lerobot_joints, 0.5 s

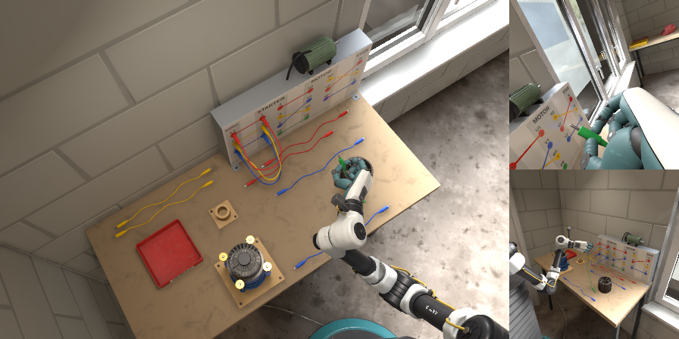R joints 22 14 111 -54 -90 111, 470 -449 337, 75 -49 -45, -46 -87 19, 1, tips 20 35 106, 19 56 108, 6 45 63, -10 43 56, -22 42 51. Torso joints 422. Base. Camera 386 54 1418, 24 -31 -92, -85 -53 -5
{"j1.pos": 21.6, "j2.pos": 13.7, "j3.pos": 111.4, "j4.pos": -53.9, "j5.pos": -90.1, "j6.pos": 110.7, "grip.pos": 1, "thumb_x.pos": 19.6, "thumb_y.pos": 34.6, "thumb_z.pos": 106.0, "index_x.pos": 18.9, "index_y.pos": 55.7, "index_z.pos": 108.1, "middle_x.pos": 6.5, "middle_y.pos": 44.9, "middle_z.pos": 62.8, "ring_x.pos": -10.0, "ring_y.pos": 42.9, "ring_z.pos": 56.1, "little_x.pos": -21.8, "little_y.pos": 41.8, "little_z.pos": 51.1, "t1.pos": 422.3, "forward.pos": 0.0, "left.pos": 0.0, "turn_left.pos": 0.0}

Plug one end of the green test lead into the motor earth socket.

{"j1.pos": 21.8, "j2.pos": 13.1, "j3.pos": 111.4, "j4.pos": -54.6, "j5.pos": -90.0, "j6.pos": 110.3, "grip.pos": 0, "thumb_x.pos": 20.2, "thumb_y.pos": 40.2, "thumb_z.pos": 103.4, "index_x.pos": 19.3, "index_y.pos": 50.7, "index_z.pos": 105.5, "middle_x.pos": 6.5, "middle_y.pos": 45.0, "middle_z.pos": 62.8, "ring_x.pos": -10.2, "ring_y.pos": 43.2, "ring_z.pos": 56.0, "little_x.pos": -21.2, "little_y.pos": 41.4, "little_z.pos": 51.3, "t1.pos": 422.3, "forward.pos": -0.8, "left.pos": -74.9, "turn_left.pos": 6.5}
